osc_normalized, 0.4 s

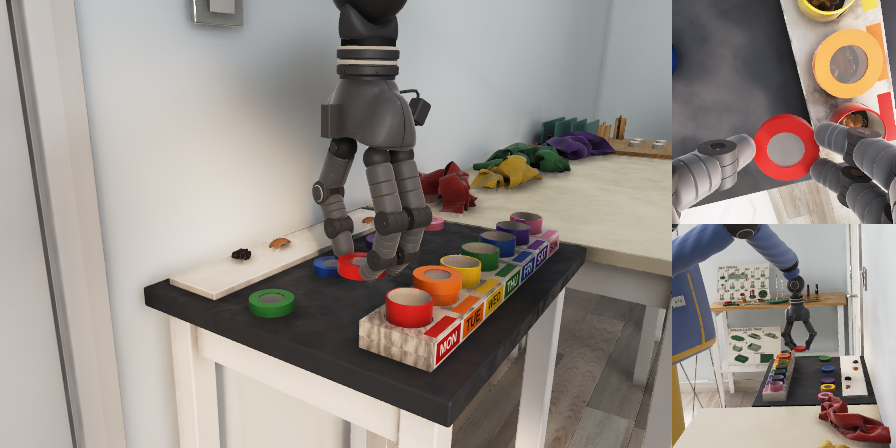R 572 206 84, 1 0 -100, -100 -5 -1, 43, tips 0 -33 176, 15 32 178, -15 32 178. Camera 122 525 274, 81 -51 -28, -53 -85 1

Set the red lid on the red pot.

[-0.347, -0.046, 0.015, 0.000, 0.000, 0.000, 0.62, 0.000, 0.000, 0.000, 0.000, 0.000, 0.000, 0.000, 0.000, 0.000]
